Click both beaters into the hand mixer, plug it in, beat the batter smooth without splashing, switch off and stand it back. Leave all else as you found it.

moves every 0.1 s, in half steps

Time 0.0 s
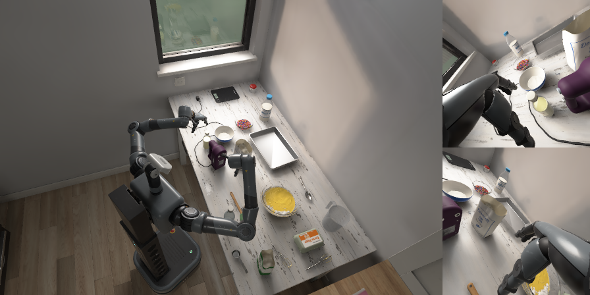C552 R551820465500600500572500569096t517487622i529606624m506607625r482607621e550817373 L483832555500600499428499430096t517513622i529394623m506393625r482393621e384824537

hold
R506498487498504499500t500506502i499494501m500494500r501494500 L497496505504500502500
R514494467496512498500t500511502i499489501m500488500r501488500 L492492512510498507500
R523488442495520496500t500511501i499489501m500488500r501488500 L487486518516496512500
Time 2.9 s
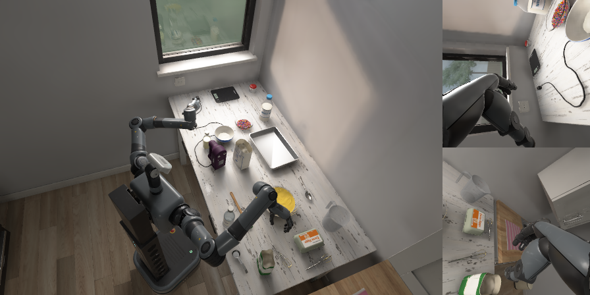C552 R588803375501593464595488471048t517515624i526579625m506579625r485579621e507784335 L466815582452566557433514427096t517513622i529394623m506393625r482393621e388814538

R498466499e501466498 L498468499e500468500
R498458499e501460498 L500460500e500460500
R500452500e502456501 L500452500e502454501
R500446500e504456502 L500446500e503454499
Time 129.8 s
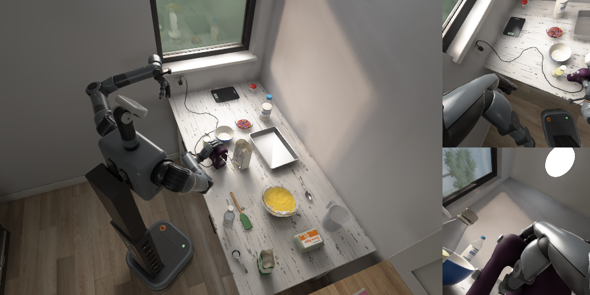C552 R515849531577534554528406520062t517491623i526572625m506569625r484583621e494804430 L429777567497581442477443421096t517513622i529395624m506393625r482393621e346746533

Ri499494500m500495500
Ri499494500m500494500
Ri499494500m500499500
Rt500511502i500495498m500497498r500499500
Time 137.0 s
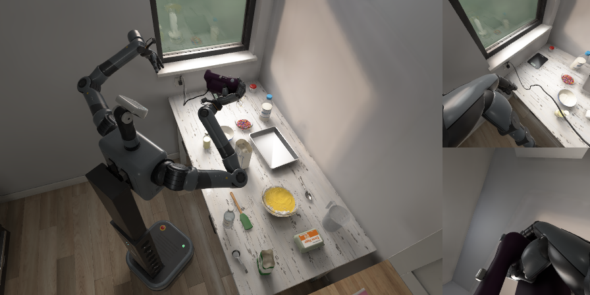C552 R531701514525447581594493466027t516516624i525561623m506558623r485578621e533768416 L423741584539584462497460409096t517513622i529395624m506393625r482393621e340734529

Rr499492499
Rm500496498r499492499
Rr499492499
Ri498479492r499492499 L496500494
Rm500496499r499492499 L494498493
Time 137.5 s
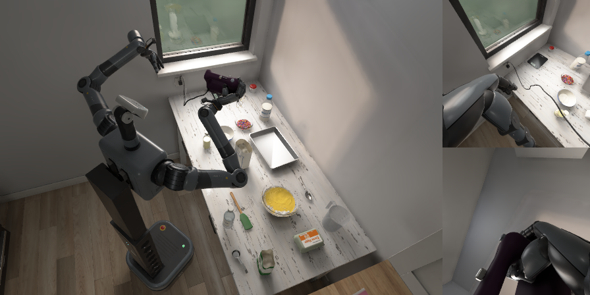C552 R531701514525447581594493466028t516516624i525562624m506558623r485578621e533768416 L423741584539584461497459409096t517513622i529395624m506393625r482393621e340734528

Rr499492499
Rr499492499
Rt509535493r499492499
Ri498480492r499492499
Rr499492499 Lt503498501i500497499
Rr499492499 Lt531478503i501488495m500493499r500498499
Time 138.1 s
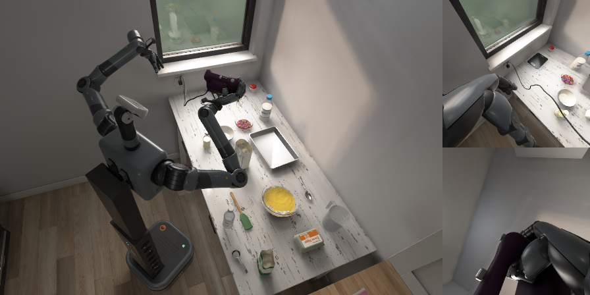C552 R531701514525447581594493466027t516516624i525561623m506558624r485578621e533768416 L422741584539584461497459409096t519512622i529394623m506393625r482393621e339734528

Rr499492499 Lt556448492i502478488m500484496r499488495
Rr499492499 Lt556421472i504466475m500466486r498480491
Rr499492499 Lt522410455i503475480m500466483r497468480
Rr499492499 Lt487428459i502484486m500473482r498479486
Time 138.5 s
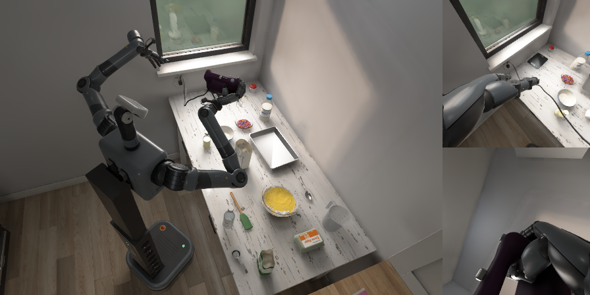C552 R531701514525447581594493466027t516516624i525561623m506558624r485578621e533768416 L422741584539584462497459409060t583439598i532364605m506361613r480372612e339734528

Ri498481493r499492499 Lt477459476m500487489r499488490
Rr499493499 Lt488488494i500498497m500497497r499494494
Rr499493499 Lt496505505i498517514m500517512r500502502
Rr499493499 Lt494520513i494550527m500564521r504535518
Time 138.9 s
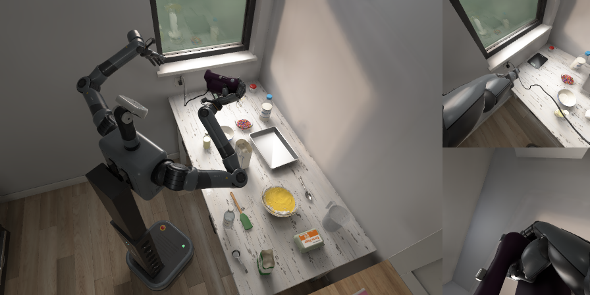C552 R531701514525447581594493466027t516516624i525561623m506558624r485577620e533768416 L422741584539584462497459409021t562403579i532371611m506359612r479361603e339734528

Rt509535493r499493499 Lt483532512i492573522m500597491r508584507
Rr499493499 Lt471542504i493571507m500585458r508593467
Rr499493499 Lt470538496m500545453r505562448
Rm500497499r499493499 Lt477526493i498521496
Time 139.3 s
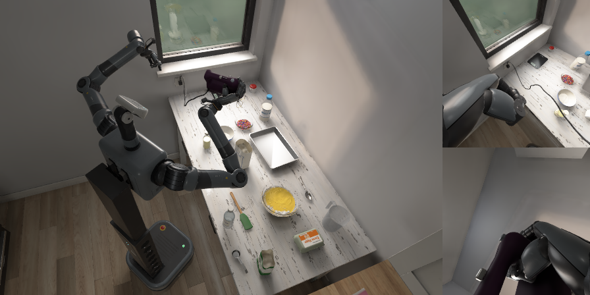C552 R531701514526447581594493466027t516516624i525561623m506558624r485578620e533768416 L422741584539584462497459409000t535448587i524450624m506456579r487459575e339734528

Rr499493499 Lt488513494m500501492
Rr499493499 Lt494503497i500504499r500500496
Rr499493499 Lt499501498i500502500m500500499 B501500497
Rr499493499 Lt499500498i500502499 B506500488
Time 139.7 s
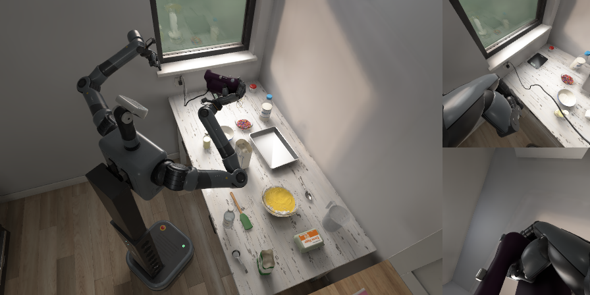C552 R531700514526447581593493465027t516516624i525561623m506558624r485578620e533768416 L423741584539584461497459409000t525456582i524451625m506456575r487459567e340734528

Rr499493499 Lt499500498 B513500474
Rr499493499 L507500499 B520499459
R513500501r499493499 Lt499499499 B525499446
R516500499r499493499 B530498437
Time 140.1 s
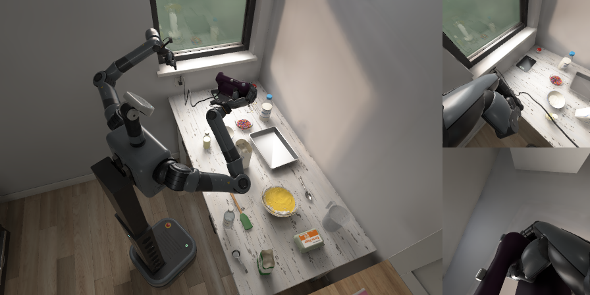C552 R544700506534447577589492455027t516516624i525561623m506558624r485578620e537768409 L445740587535584457487460410000t524457581i523453624m506456575r487459567e358734541

Rr499493499 L510500498 B534498431
Rr499493499 B536497427
R496492494r499493499 B536497426
Rr499493499 L494496493 B534497430
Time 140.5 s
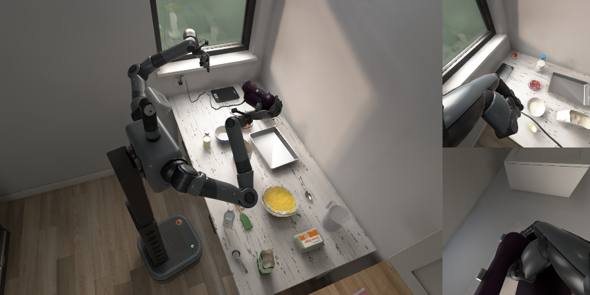C552 R576701482552447567576493435027t516516624i525562623m506558624r485578620e543768391 L500741586523584450465459416000t524457581i523453624m506456575r487459567e397734561

R494492495503500504500r499493499 B532498437
Rr499493499 B529498445
Rr499493499 B524499454
R491492500t509535493r499493499 L489498499 B517499465
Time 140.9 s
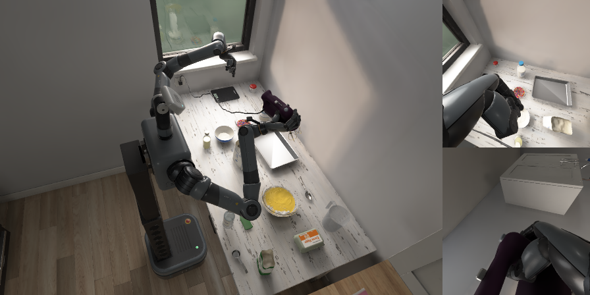C552 R593701463563447557564493424027t516516624i525562623m506558624r485578620e545768378 L534741577514584447452459422000t524457581i523453624m506456575r487459567e431734570

Rr499493499 L487496500 B510499480
R484488501r499493499
R483488503m500497499r499493499 L482494500
Rr499493499
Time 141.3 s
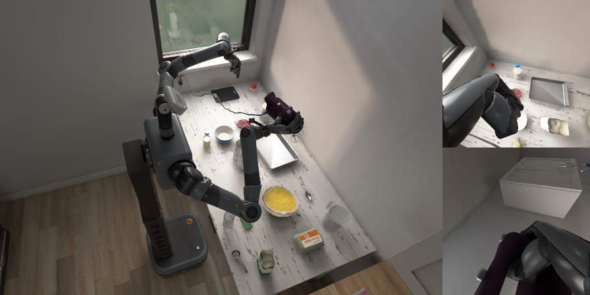C552 R594701461564447556562493422027t516516624i525562623m506558624r485578620e545768376 L537741576513584447450459423000t524457581i523453624m506456575r487459567e437734571

Rr498493499
Rr498494499
Rr498494499
Rr498494499
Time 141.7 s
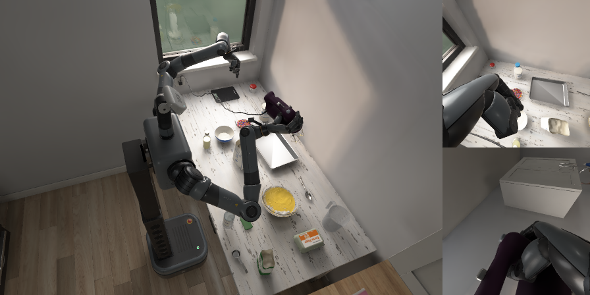C552 R594701461564447556562493422027t516516624i525562623m506559624r485578620e546768376 L537741576513584447451459423000t524457581i523453624m506456575r487459567e437734571

Rr498494499
Rr498494500
Rr498494500
Rr498493500 B500500500
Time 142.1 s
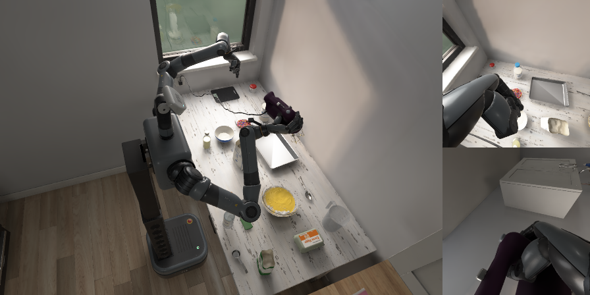C552 R593700461564447556562493422027t516516624i525562623m506559624r485579620e545768376 L537741576513584447450459423000t524457581i523453624m506456575r487459567e437734571

Rr498493499
R501498498m500498499r498493499 L500500496
R504514495502500505500r498493499 L506508478503504495500
R508534493500500509500r498493499 L514520460507508490500
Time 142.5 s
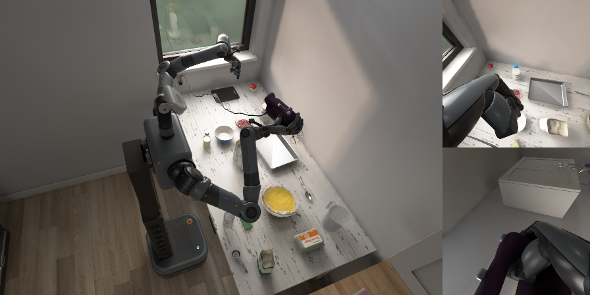C552 R595704461565449556562494422027t516517624i525562623m506559624r485579620e545769375 L539743574514584448448462424000t524457581i523453624m506456575r487459567e436734571

R510558487499502513500m500497499r498494499 L521532441509514485500
R516576485498502514500r498494499e481522471 L529540425511518481500
R521586483497502516500r498494499 L533546416512518479500
R523588484496502518500t510535493r498493500 L535548412513518477500
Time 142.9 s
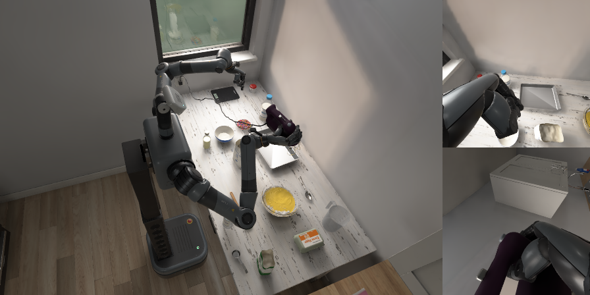C552 R599722458570458557561496421027t516517624i525562623m506559624r485579620e541774370 L546752558520586453434476429000t523457581i523453624m506456575r487459567e433736571

R523590484496502518500r498493500 L536550413513520477500
R522590486496502518500r498493500e480520477 L536550415513520477500
R519590487496502518500r498494499e481516480 L536552415513518477500
R519590487496502518500r498494499e481518484 L536552415513518477500
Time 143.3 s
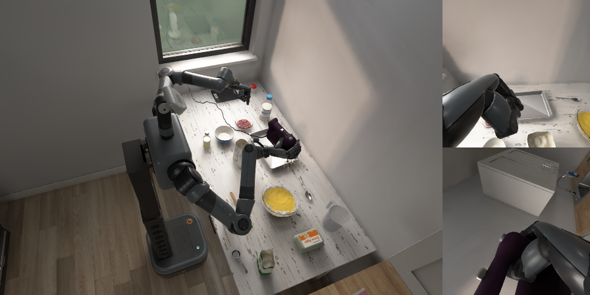C552 R605743455575469558560499420027t516517624i525562623m506559624r485578620e535779365 L554764539527587459422495438000t523457581i523453624m506456575r487459567e436745572

R520590485496502518500r498494499e480518486 L535550412511520476500
R523588484496502518500r498494500e481518489 L535550412511520476500
R522590486495502520500r498494500e484516492 L535552412513520477500
R520590485495502520500r498494500e486516493 L536552415513520477500
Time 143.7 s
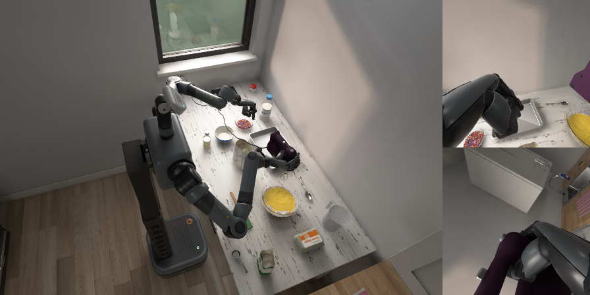C552 R610765451580481557559502419027t516517624i525562623m506559624r485579620e531783362 L563775521535585462414514451000t523457581i523453624m506456575r487459567e445758570

R520590485496502518500r498493499e486514496 L535552417513520477500
R519588487496502518500r498493499e489514499 L533552416513518477500
R519580487496502518500r498493499e490512502 L534552414513518477500
R517570488497502516500r498493499e494510504 L534552414513520477500
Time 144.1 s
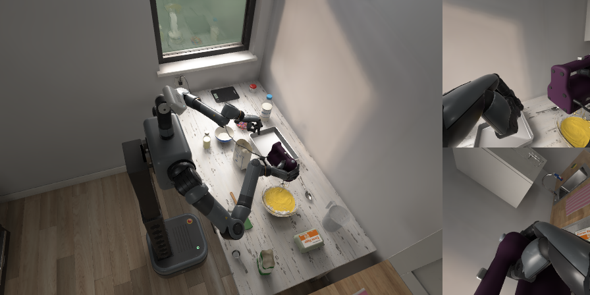C552 R615783449582491557557504418027t516517624i525562623m506559624r485579620e528786362 L570785505543583464412530464000t523457581i523453624m506456575r487459567e455774564

R511552490499502513500r498493499e496506503 L530546421512518479500
R505540494499500511500r498493499 L526542430509516480500
R502516496500500509500r498493499 L518532447507512486500
Rr498493499 L510524460505508489500
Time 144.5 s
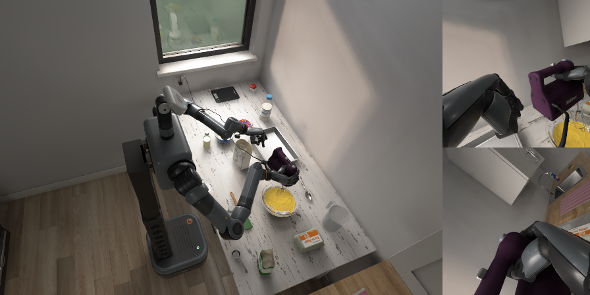C552 R617793447583497556556505417027t516517624i525563623m506559624r485579620e527788362 L578794489550579465413545478000t523457581i523453624m506456575r487459567e461785556

R496492500r498493499 L503512479503506493500
Rr498493500
Rr498494500
Rr498493499
